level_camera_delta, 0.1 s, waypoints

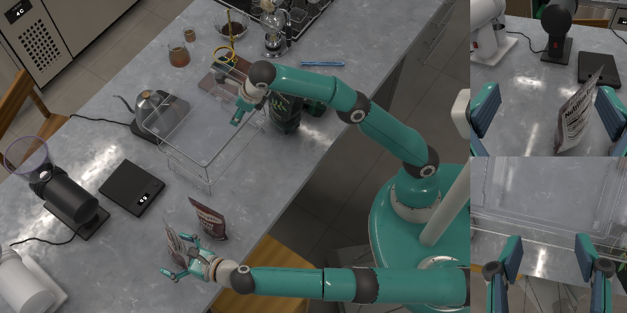R -92 1252 856, -32 94 14, 39 0 92, 57. L -283 1321 455, -87 27 42, 43 0 90, 96. Camera 1572, -7 87 49, 100 8 0

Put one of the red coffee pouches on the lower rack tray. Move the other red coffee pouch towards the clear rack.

R482505424497501498500 L496510507500500501500
